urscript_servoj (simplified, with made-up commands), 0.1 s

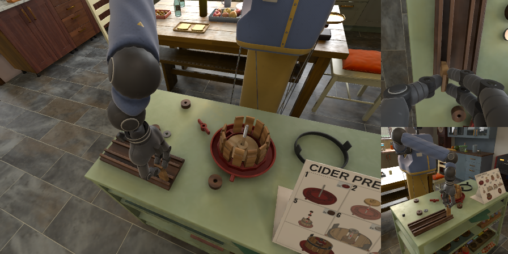R joints 109 18 -129 67 -69 31 -43, 956 -195 124, -6 0 -100, -100 -1 6, 5, tips 0 -15 177, 15 13 178, -15 12 178. Torso joints 670. Camera 1145 64 652, -55 -34 -77, -43 90 -9
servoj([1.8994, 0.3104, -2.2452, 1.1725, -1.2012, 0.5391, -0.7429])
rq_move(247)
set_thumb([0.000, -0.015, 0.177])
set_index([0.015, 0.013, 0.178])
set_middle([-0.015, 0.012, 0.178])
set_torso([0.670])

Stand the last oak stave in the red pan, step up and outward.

servoj([1.9268, 0.3153, -2.2368, 1.1940, -1.2202, 0.5476, -0.7461])
rq_move(255)
set_thumb([0.000, 0.003, 0.168])
set_index([0.015, 0.002, 0.174])
set_middle([-0.015, -0.002, 0.173])
